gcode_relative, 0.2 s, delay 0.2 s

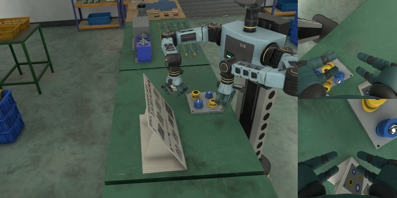R 456 -107 86, 0 0 -100, -42 91 0, 38, tips 19 -27 111, 19 27 112, -19 28 112, -19 -27 111. L 316 137 107, 0 1 -100, 91 41 0, 39, tips 19 27 112, 19 -28 112, -19 -28 112, -19 27 112. Base. Camera 1149 908 889, -38 -74 -56, -87 50 -6

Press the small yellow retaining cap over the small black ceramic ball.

T1 G91 G1 X0.0 Y0.0 Z0.0 A0.0 B0.0 C0.0 S38.3
T2 G91 G1 X0.0 Y0.0 Z0.0 A0.0 B0.0 C0.0 S38.6
